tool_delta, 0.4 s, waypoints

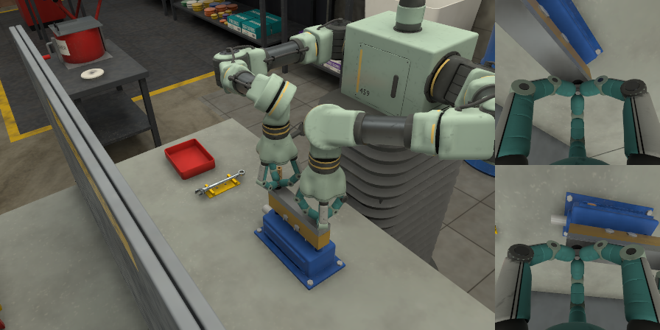R 30 614 724, 0 100 0, 22 0 -97, 8, tips 0 -12 132, 10 6 132, -10 6 132. L 114 613 598, -1 100 0, 90 0 43, 8, tips 0 12 132, 10 -6 132, -10 -6 132. Base. Camera 777, -4 60 80, 100 7 0

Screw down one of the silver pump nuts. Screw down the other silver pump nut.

R500499500500500501501t500498500i501501500m499501500 L501501501500500501501t500502500i501499500m499499500
